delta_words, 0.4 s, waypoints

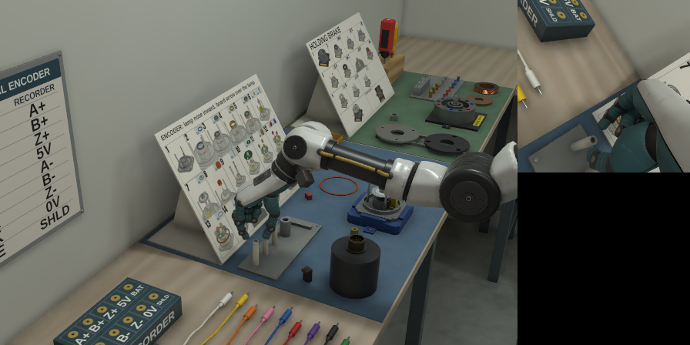R -5 715 1109, 0 100 0, -100 0 -3, 13, tips 15 27 124, 15 67 126, 6 43 74, -10 41 66, -21 39 60. Base. Camera 797, 0 46 89, 100 0 0

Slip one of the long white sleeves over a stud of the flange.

R down 20 tipaway 0 open 1t500500500i500500500m500500499r500500499l500500500
